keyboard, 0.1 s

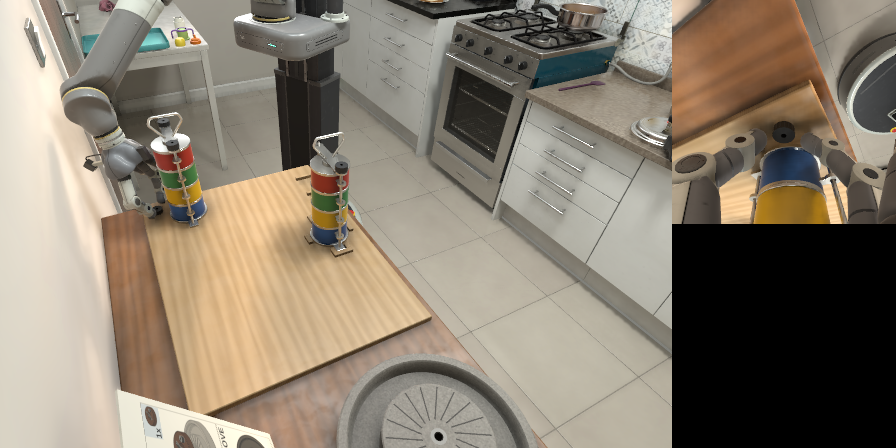R -452 653 853, 28 96 -2, 9 0 100, 36, tips 0 -31 176, 30 122 159, 0 29 178, -30 122 159. Base. Camera 701, 1 64 77, 100 -1 0

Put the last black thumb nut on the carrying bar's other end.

> f3 x1
